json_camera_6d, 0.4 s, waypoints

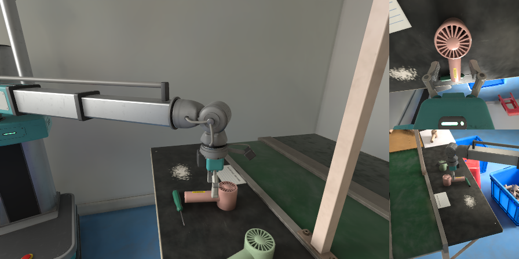R 48 155 515, -1 95 31, 8 31 -95, 56. Camera 1112, 1 -95 -31
{"arm": {"position": [0.048, 0.155, 0.515], "rotation": [0.997, -0.020, 0.081, 0.083, 0.313, -0.946], "gripper": 0.056}}

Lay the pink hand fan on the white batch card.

{"arm": {"position": [0.048, 0.186, 0.524], "rotation": [0.997, -0.020, 0.081, 0.083, 0.314, -0.946], "gripper": 0.056}}
